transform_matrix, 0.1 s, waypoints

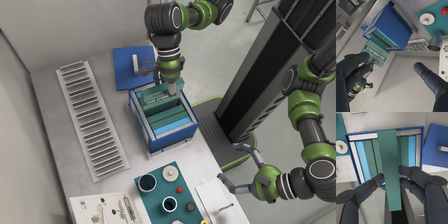R 458 21 1118, 4 -6 -100, -1 -100 6, 19, tips 0 -19 144, 12 17 146, -12 18 146. L 391 322 1123, 27 -78 -56, 77 52 -36, 74, tips 0 46 146, 12 -45 147, -12 -45 147. Base. Camera 692 403 1823, -26 -37 -89, -90 43 9
right matrix: 0.999 -0.011 0.036 0.458 -0.009 -0.998 -0.059 0.021 0.037 0.058 -0.998 1.118; gripper: 0.019; thumb: 0.000 -0.019 0.144; index: 0.012 0.017 0.146; middle: -0.012 0.018 0.146
left matrix: -0.577 0.772 0.265 0.391 0.338 0.521 -0.784 0.322 -0.743 -0.363 -0.562 1.123; gripper: 0.074; thumb: 0.000 0.046 0.146; index: 0.012 -0.045 0.147; middle: -0.012 -0.045 0.147
base: 0.000 0.000 0.000

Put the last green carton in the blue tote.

right matrix: 0.999 -0.011 0.032 0.451 -0.009 -0.998 -0.057 0.027 0.032 0.056 -0.998 1.118; gripper: 0.006; thumb: 0.000 -0.007 0.140; index: 0.012 0.007 0.142; middle: -0.012 0.009 0.143
left matrix: -0.578 0.772 0.265 0.391 0.337 0.521 -0.784 0.322 -0.743 -0.363 -0.562 1.123; thumb: 0.000 0.047 0.146
base: 0.001 0.000 0.000
